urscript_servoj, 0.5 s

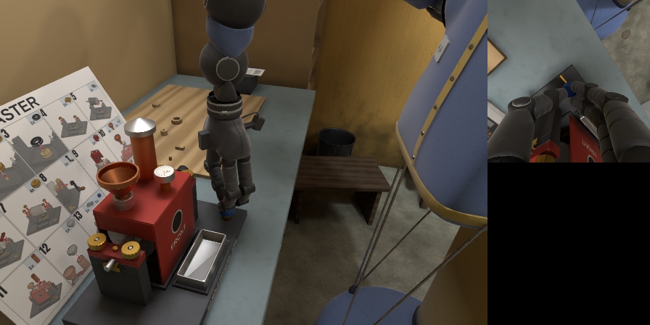R joints 111 4 -109 117 -64 11 70, 536 161 871, -2 2 -100, -68 73 3, 4, tips 0 -14 175, 15 13 177, -15 12 177. Torso joints 606. Camera 420 673 1293, 13 -83 -55, -98 -18 3
servoj([1.9294, 0.0665, -1.9039, 2.0450, -1.1119, 0.1841, 1.2135])
rq_move(249)
set_thumb([0.000, -0.014, 0.175])
set_index([0.015, 0.013, 0.177])
set_middle([-0.015, 0.012, 0.177])
set_torso([0.606])

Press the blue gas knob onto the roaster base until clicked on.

servoj([1.9234, 0.0648, -1.9079, 2.0433, -1.1105, 0.1776, 1.2123])
rq_move(241)
set_thumb([0.000, -0.016, 0.177])
set_index([0.015, 0.015, 0.178])
set_middle([-0.015, 0.015, 0.178])
